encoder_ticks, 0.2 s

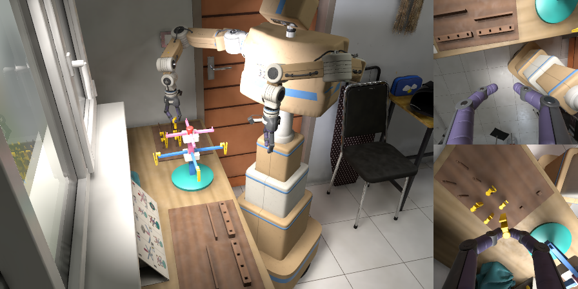R joints 76 84 -99 108 -69 -8 17, 247 -506 198, -2 0 -100, -10 99 0, 6, tips 0 -11 145, 0 12 146. L joints 114 12 -109 106 -70 18 -133, 356 119 350, 0 0 -100, -72 -70 0, 27, tips 0 22 146, 0 -22 147. Torso joints 607. Base. Camera 1419 688 1177, -65 -51 -57, -61 79 -1
2910,3005,924,3277,1263,1954,2237,6,0,-11,145,0,12,146,3341,2181,807,3249,1252,2252,538,27,0,22,146,0,-22,147,607,0,0,2048

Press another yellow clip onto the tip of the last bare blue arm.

2949,2914,919,3330,1208,1946,2163,0,0,20,126,0,-31,115,3341,2181,807,3248,1253,2251,538,28,0,22,146,0,-22,147,607,0,0,2048
